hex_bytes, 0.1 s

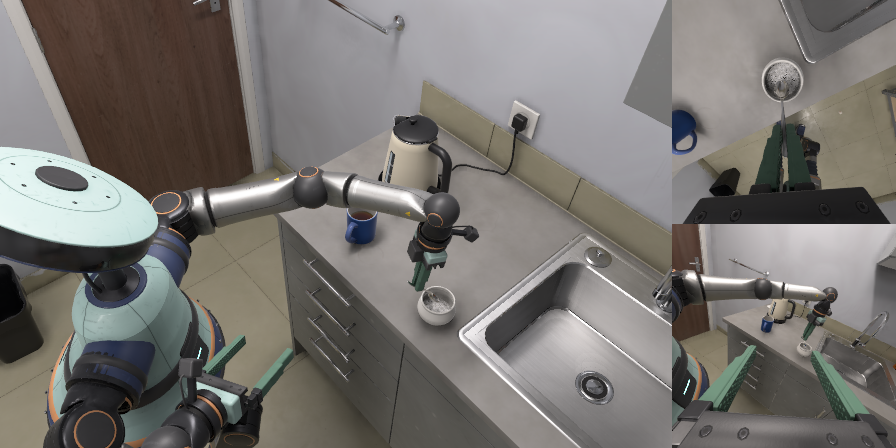R -124 824 481, 44 31 84, 90 -19 -40, 80. L 172 1018 758, -10 100 0, 27 2 -96, 7. Camera 1167, -1 74 68, 100 1 0

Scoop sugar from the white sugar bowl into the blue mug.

80080080080080080000081B80387F7FC7DB801FEB
